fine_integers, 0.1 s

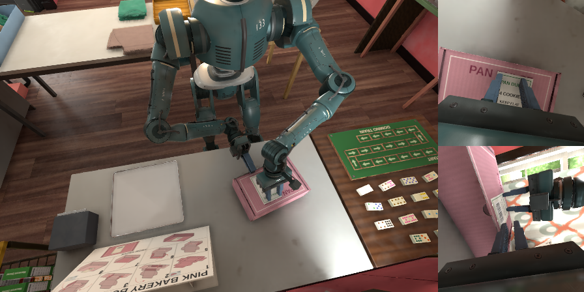R 459 -38 102, 99 14 -9, 9 2 100, 13. L 571 7 92, 37 6 -93, 15 -99 0, 35. Base. Camera 729 -234 831, -48 12 -87, 26 97 -1
45929,-3805,10229,11930,13883,12637,1311,57116,703,9203,-30475,-2371,-6001,3523,0,0,0

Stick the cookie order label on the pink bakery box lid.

46481,-8179,10598,11904,13855,12633,1311,57060,790,9048,-30488,-2383,-5979,3522,-1,-4,-1
